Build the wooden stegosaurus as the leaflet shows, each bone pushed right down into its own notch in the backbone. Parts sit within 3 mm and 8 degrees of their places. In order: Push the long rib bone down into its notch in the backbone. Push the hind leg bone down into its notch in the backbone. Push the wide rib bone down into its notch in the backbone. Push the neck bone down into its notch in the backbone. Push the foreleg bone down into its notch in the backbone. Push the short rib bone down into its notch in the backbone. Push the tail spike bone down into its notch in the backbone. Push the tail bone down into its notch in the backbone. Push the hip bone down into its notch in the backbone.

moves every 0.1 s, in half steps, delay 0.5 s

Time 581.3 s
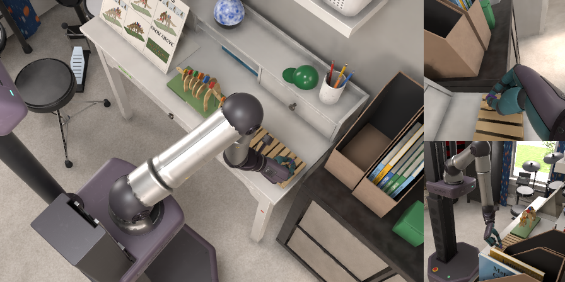C564 R566848398555562557561517423000t515539624i516554625m507544571r490541563l479540557e517727376

Rm500500497r500501497l500501498
R495490503
R488478511
R467464529t502510497m500501498r500501499l500501498e473472508
R444458553498500498500e460468525
R421454574497502496500
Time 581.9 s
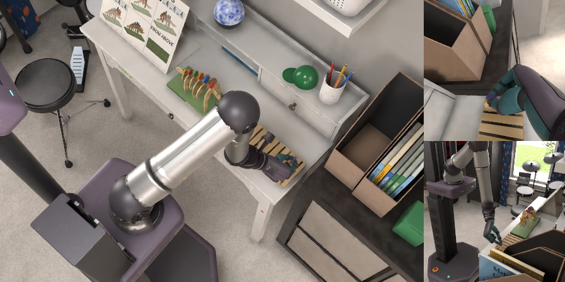C564 R566844397555562557561517423000t515539624i517554625m506544566r490541559l479540553e516724375

R406452589495502495500r499501499
R399452595495502495500
R398450597495502495500
R397452595495500495500
R400452597495500495500
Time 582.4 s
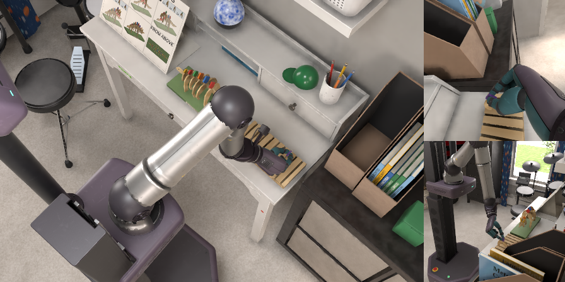C564 R559838405555562556561516423000t515539624i517554625m506545563r490542557l478542551e510719378

R399452595494502493500
R400452597494502493500
R399450595494502493500
R399452595495502495500
R399454595495502495500
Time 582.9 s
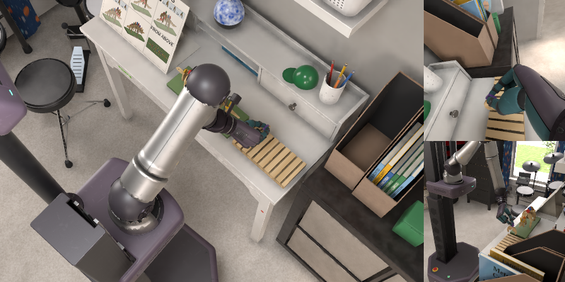C564 R539828424558562553561511422000t515539624i517554625m506545563r490543556l478542551e496714388

R401462592e456520542
R409482584497500496500
R421512574497500496500
R442544555
R462566534
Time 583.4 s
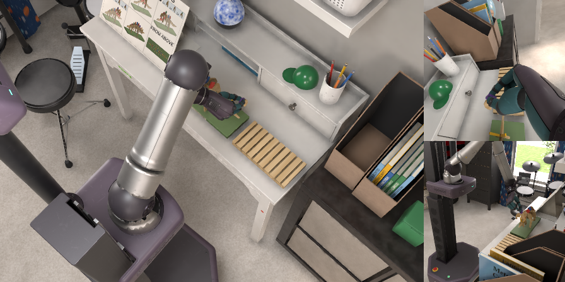C564 R519819445561561550560505420000t515539624i517554625m506545563r490543556l478542551e484714397

R479572517
R491564506
R496544501
R500524498
hold
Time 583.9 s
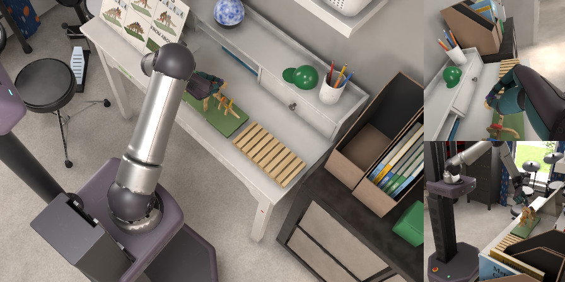C564 R504822459563561548560501420000t515539624i517554625m506545563r490543556l478542551e478723408

hold
hold
R501504496
R503512495
R503516495
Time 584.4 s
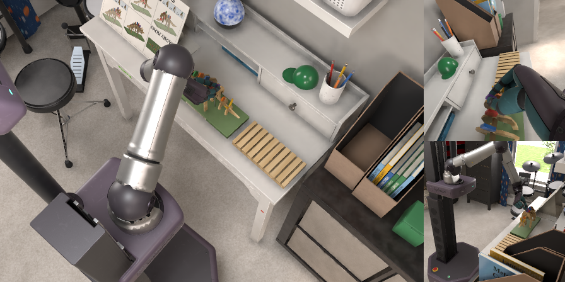C564 R503831461563561548560502420000t515539624i517554625m506545563r490543556l478542551e477730412

R501518496
R500516498
R500514498
R500514498
R500514498
R500514498
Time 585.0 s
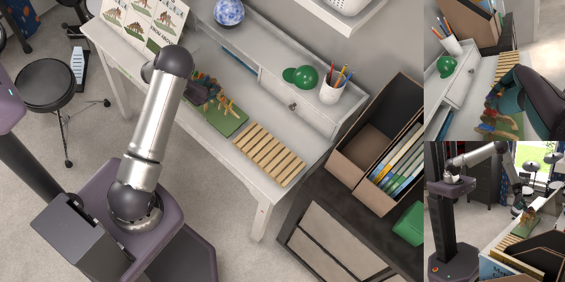C564 R503833460563561548560502420000t515539624i517554625m506545563r490543556l478542551e477732413

R500512498
R502508498
hold
R500502498
hold
